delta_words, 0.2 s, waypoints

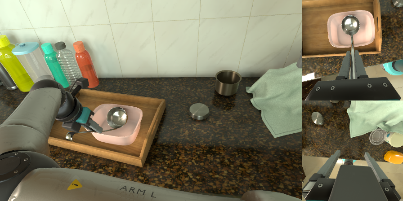R 399 294 430, 0 100 0, 99 0 -14, 80. L -224 458 405, 11 93 36, 96 -1 -28, 14. Camera 609, -7 66 75, 99 10 0

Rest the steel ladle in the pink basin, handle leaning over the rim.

R right 0 L down 14 tipaway 0 close 6
